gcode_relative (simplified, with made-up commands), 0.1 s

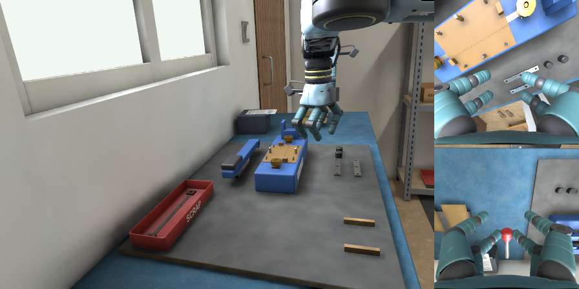R 483 -162 165, 0 0 -100, -24 97 0, 57, tips 19 -37 131, 19 37 131, -19 16 131, -19 -16 131. L 419 137 101, 1 0 -100, -24 -97 0, 42, tips 18 28 112, 19 -30 116, -19 -30 115, -19 30 115. Base. Camera 195 865 336, 56 -77 -30, -82 -56 -10

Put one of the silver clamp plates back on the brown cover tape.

T1 G91 G1 X0.0 Y0.0 Z0.0 A0.0 B0.0 C0.0 S57.7
T2 G91 G1 X-4.7 Y-2.4 Z-2.5 A0.0 B0.0 C-3.5 S27.4
T2 M100 (thumb) -0.6 -3.8 0.4
T2 M100 (index) 0.0 3.1 -1.2
T2 M100 (middle) 0.0 3.4 -0.8
T2 M100 (ring) 0.0 -3.7 -0.7
